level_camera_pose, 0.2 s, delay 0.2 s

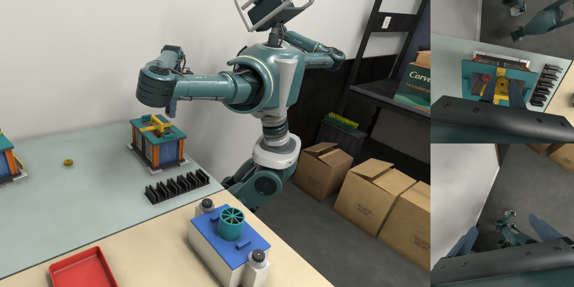R 345 396 1530, 0 100 0, 97 0 -23, 110. L -120 438 972, 0 100 0, 56 0 -83, 25. Base. Camera 613, 5 49 87, 99 -11 0
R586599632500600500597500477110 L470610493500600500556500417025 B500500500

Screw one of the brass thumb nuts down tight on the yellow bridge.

L471611496500600501560500420000
